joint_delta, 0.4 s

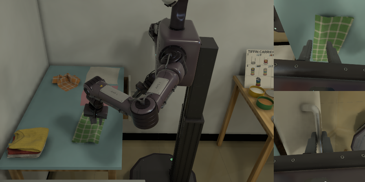R joints 27 69 -123 104 48 -28 -18, 249 -324 771, 61 4 -79, -79 -6 -61, 12. L joints 67 68 -77 114 -71 -4 42, 429 231 1003, 9 -26 -96, 100 0 9, 33. Torso joints 849. Base. Camera 218 1179 1868, 1 -82 -57, -100 -4 4

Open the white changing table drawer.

R468512485513522509489494 L500501500501500500500500 B500500500
